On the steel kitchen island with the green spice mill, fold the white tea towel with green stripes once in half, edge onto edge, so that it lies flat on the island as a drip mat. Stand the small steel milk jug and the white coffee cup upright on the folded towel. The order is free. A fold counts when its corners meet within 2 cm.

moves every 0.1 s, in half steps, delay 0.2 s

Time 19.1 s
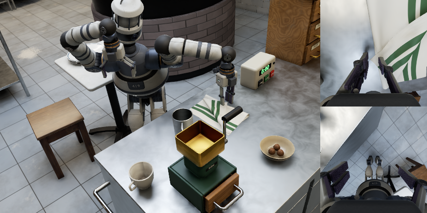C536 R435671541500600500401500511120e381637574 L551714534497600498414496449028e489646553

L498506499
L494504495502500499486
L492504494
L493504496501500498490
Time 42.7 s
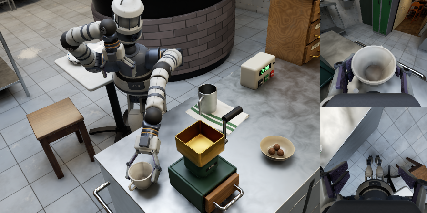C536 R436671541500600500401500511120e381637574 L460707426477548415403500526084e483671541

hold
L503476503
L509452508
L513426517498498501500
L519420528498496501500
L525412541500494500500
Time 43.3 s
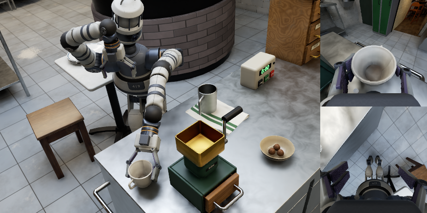C536 R435671541500600500401500511120e381637574 L461702427477548415403500526084e483665543

L530406552502492499500
L537402560502492499500
L542406565500492500500
L553416566500492500500
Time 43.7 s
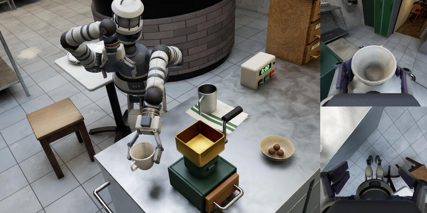C536 R436671541500600500401500511120e381637574 L467682437481547414402500521084e484647553

L563434565504492499500e497438566
L559466551506496498500e459468546
L541476532502502499500e441494526
L527480519496508499500e458502513
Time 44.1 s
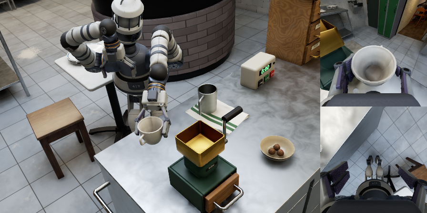C536 R436671541500600500401500511120e381637574 L476670448485548414401500517084e484635565

L525482515496508499500e479500508
L529488519498508499500e491498505
L529490519500508500500e492500502
L536494523502510499500e498500501
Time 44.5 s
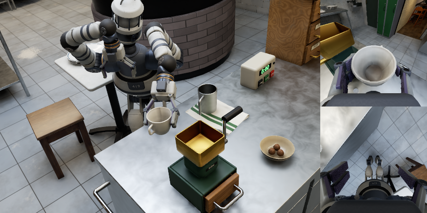C536 R436671541500600500401500511120e381637574 L483667452481547414402500521084e478635567

L561496536500516500500e515496500
L588502549500520500500e535492498
L604504555500522500500e552492493
L606508554500524500500e558500485
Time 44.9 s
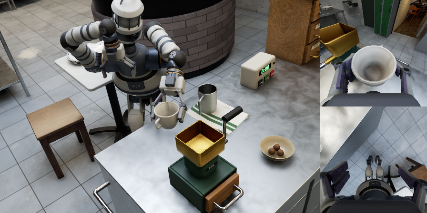C536 R435671541500600500401500511120e381637574 L492666458474548416405500530084e481634568

L606512554500524500500e561512473
L605514552500522500500e563520467
L598510550502520499500e563526465
L583508542502518499500e556530464
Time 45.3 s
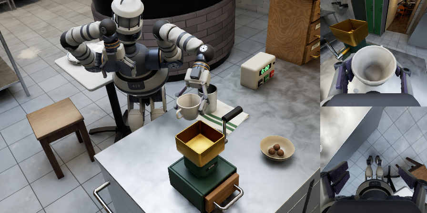C536 R435671541500600500401500511120e381637574 L512667468461547421411500545084e492635564

L561508530502514499500e544528472
L539506518500508500500e531516485
L517504509500504500500
hold
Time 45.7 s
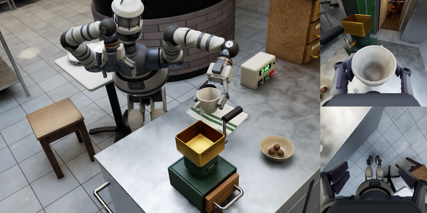C536 R436671541500600500401500511120e381637574 L527668476452548426416500555084e501640558

hold
hold
L513516515500502500500
L529532533500504500500
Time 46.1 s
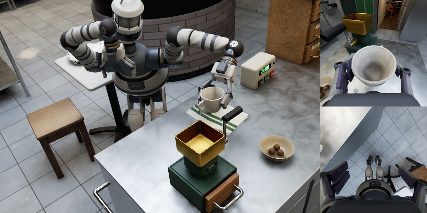C536 R436671541500600500401500511120e381637574 L529669477451548427417500555084e502640558

L547552553501508502500
L557564564501510502500
L563574571500512500500e556518498
L562574569502510499500
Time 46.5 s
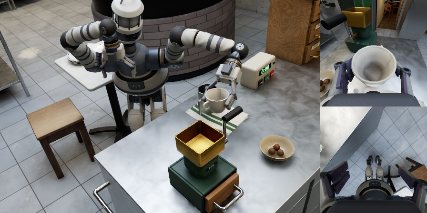C536 R435671541500600500401500511120e381637574 L537678485448547429419500559084e508640559

L554574563502510499500
L543572552
L528572538502504499500
L516572525502502499500e523528487
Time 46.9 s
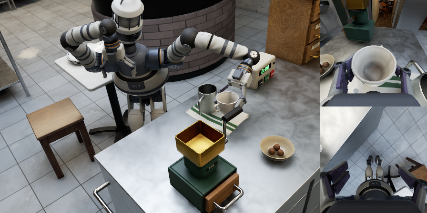C536 R436671541500600500401500511120e381637574 L547692498444547432423500564084e519645559

L508558514e514526485
L504540507
L501526504
L498520501500500500521
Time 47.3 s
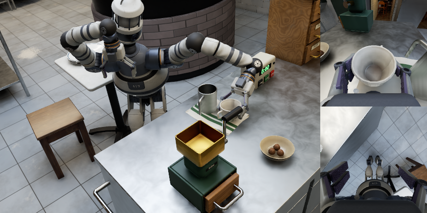C536 R436671541500600500401500511120e381637574 L550705501443547433423500564084e523650557

hold
hold
hold
hold
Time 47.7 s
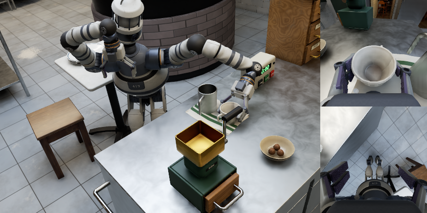C536 R436671541500600500401500511120e381637574 L549707501443547433424500564085e523651556

L502500499
hold
hold
hold
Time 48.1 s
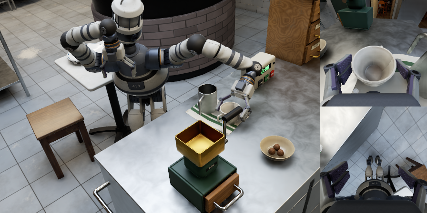C536 R436671541500600500401500511120e381637574 L550707501443547433424500564106e523651556

L503476503
L507450508
L507426510e491470519
L507418510500500500506e490470522
L507406508e491468526
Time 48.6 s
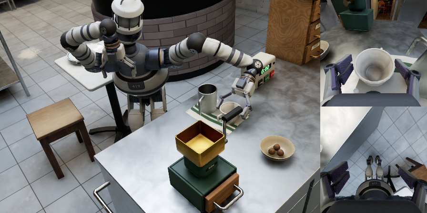C536 R436671541500600500401500511120e381637574 L550700502443547433423500564105e523647559

L507398508500500500512e494470529
L507394508e498470530
L506400507500500500514e502476529
L504420505e505482524
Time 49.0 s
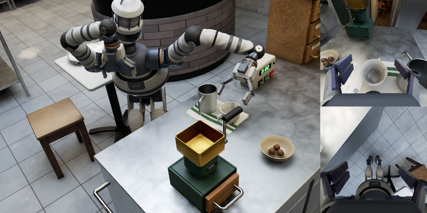C536 R436671541500600500401500511120e381637574 L552682504444548433423500564111e521641564

L503444503e505490515
L501470502
hold
hold
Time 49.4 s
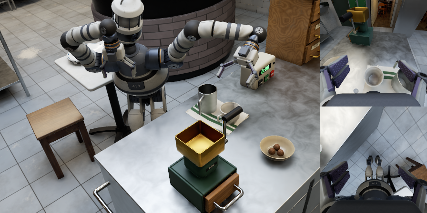C536 R436671541500600500401500511120e381637574 L553667505444548433423500564120e522638567

hold
hold
hold
hold
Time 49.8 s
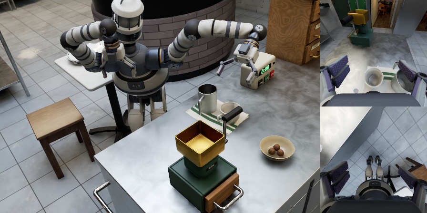C536 R436671541500600500401500511120e381637574 L553667505443548433423500564120e522638567

hold
hold
hold
hold
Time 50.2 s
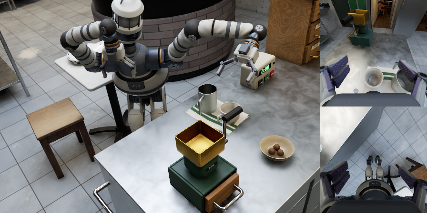C536 R436671541500600500401500511120e381637574 L553667505443548433423500564120e522638567

hold
hold
hold
hold
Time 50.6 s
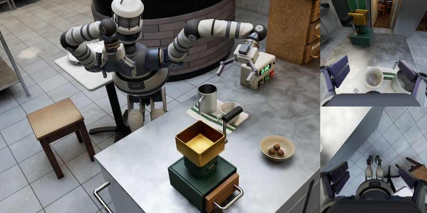C536 R436671541500600500401500511120e381637574 L553667505443548433423500564120e522638567

done
